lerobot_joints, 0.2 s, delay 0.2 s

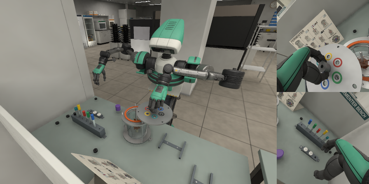R joints 80 129 -61 132 103 -54 8, 341 -442 263, 1 -1 -100, 100 0 1, 66, tips 15 6 124, 24 87 125, 6 87 125, -10 40 66, -22 39 59. L joints 114 45 -89 120 70 -82 72, 488 72 271, 0 0 -100, -100 9 0, 25, tips 15 -27 124, 24 -66 125, 7 -67 125, -10 -43 56, -22 -42 51. Torso joints 215. Base. Camera 1022 244 703, -77 -39 -51, -45 89 -1
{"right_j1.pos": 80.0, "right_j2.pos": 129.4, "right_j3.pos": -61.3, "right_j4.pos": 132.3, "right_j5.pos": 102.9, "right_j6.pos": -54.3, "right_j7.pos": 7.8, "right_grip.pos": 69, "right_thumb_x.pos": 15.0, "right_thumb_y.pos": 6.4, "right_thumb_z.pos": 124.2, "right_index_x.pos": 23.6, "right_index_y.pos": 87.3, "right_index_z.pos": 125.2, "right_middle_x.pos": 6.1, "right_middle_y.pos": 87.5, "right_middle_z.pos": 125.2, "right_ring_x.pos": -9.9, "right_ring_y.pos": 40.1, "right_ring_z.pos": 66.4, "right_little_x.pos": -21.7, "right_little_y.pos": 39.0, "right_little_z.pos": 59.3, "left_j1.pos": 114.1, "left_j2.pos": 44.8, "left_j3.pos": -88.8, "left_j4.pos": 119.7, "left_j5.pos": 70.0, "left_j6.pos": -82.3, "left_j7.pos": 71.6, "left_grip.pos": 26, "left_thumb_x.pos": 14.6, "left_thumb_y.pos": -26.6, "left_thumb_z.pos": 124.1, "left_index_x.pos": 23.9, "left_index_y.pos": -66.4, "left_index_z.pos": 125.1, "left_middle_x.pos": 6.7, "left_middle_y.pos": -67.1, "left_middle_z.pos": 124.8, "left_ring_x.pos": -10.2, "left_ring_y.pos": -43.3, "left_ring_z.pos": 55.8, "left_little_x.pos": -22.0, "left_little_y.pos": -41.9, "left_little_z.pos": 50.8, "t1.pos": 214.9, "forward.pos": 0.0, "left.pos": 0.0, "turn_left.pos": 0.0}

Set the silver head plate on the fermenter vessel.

{"right_j1.pos": 80.0, "right_j2.pos": 129.5, "right_j3.pos": -61.5, "right_j4.pos": 132.3, "right_j5.pos": 103.0, "right_j6.pos": -54.2, "right_j7.pos": 7.6, "right_grip.pos": 69, "right_thumb_x.pos": 15.2, "right_thumb_y.pos": 6.2, "right_thumb_z.pos": 124.2, "right_index_x.pos": 23.6, "right_index_y.pos": 87.4, "right_index_z.pos": 125.2, "right_middle_x.pos": 6.1, "right_middle_y.pos": 87.1, "right_middle_z.pos": 125.1, "right_ring_x.pos": -9.9, "right_ring_y.pos": 40.6, "right_ring_z.pos": 66.3, "right_little_x.pos": -21.5, "right_little_y.pos": 39.0, "right_little_z.pos": 59.2, "left_j1.pos": 114.5, "left_j2.pos": 39.1, "left_j3.pos": -88.8, "left_j4.pos": 118.0, "left_j5.pos": 69.6, "left_j6.pos": -84.1, "left_j7.pos": 75.4, "left_grip.pos": 11, "left_thumb_x.pos": 16.6, "left_thumb_y.pos": -48.2, "left_thumb_z.pos": 117.2, "left_index_x.pos": 22.1, "left_index_y.pos": -55.2, "left_index_z.pos": 121.8, "left_middle_x.pos": 5.7, "left_middle_y.pos": -56.6, "left_middle_z.pos": 120.9, "left_ring_x.pos": -10.3, "left_ring_y.pos": -43.0, "left_ring_z.pos": 55.7, "left_little_x.pos": -21.6, "left_little_y.pos": -41.9, "left_little_z.pos": 50.8, "t1.pos": 215.4, "forward.pos": 0.0, "left.pos": 0.1, "turn_left.pos": 0.0}
